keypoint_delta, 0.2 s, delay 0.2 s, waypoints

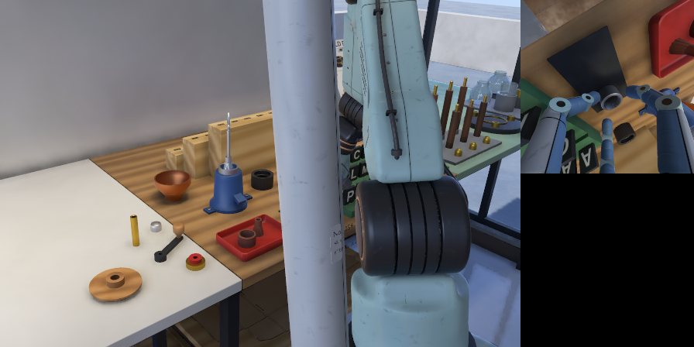R 126 514 978, -37 92 10, -89 -39 26, 50, tips 0 -21 147, 34 19 147, -34 20 146. Base. Camera 552, 1 42 91, 100 -3 0

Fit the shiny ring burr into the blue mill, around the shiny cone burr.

R500511500504502500496498500t500500500i500500500m500500500 B500500500
